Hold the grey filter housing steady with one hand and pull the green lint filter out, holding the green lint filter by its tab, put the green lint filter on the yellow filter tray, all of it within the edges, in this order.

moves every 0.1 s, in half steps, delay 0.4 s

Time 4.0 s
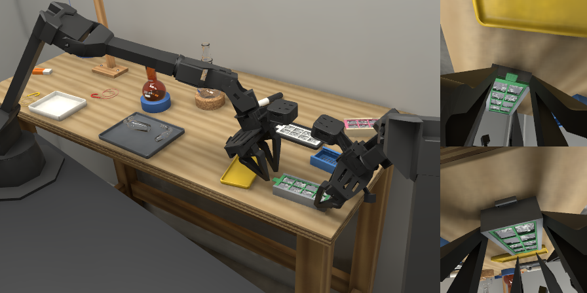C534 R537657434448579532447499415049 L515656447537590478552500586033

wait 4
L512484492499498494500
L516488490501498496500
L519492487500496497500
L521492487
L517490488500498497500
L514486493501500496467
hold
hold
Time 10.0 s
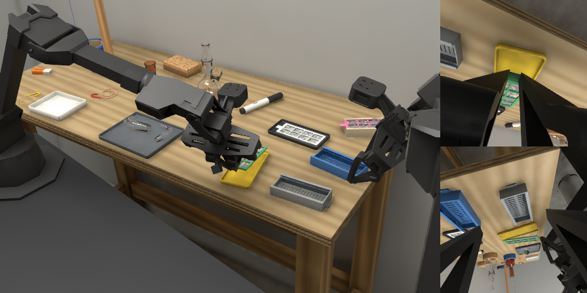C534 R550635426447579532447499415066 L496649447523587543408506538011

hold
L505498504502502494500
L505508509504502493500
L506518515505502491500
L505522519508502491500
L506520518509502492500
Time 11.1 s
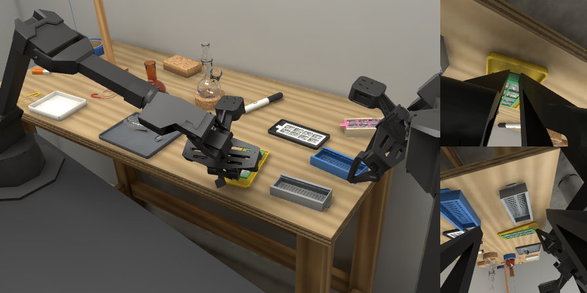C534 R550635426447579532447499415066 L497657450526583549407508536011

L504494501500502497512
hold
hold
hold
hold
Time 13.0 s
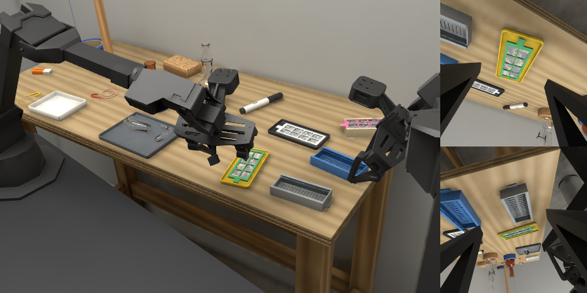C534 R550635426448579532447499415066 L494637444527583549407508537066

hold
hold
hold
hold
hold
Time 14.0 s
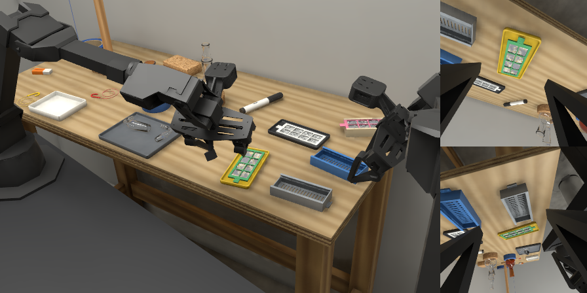C534 R550635426448579532447499415066 L494635444527583549407508537066

hold
hold
hold
hold
hold
hold
hold
hold
hold
hold
hold
hold
hold
hold
hold
hold
hold
hold
hold
hold
hold
hold
hold
hold
hold
hold
hold
hold
hold
hold
hold
hold
hold
hold
hold
hold
hold
hold
hold
hold
hold
hold
hold
hold
hold
hold
hold
hold
hold
hold
hold
hold
hold
hold
hold
hold
hold
hold
hold
hold
hold
L503462497496500492500
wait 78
done
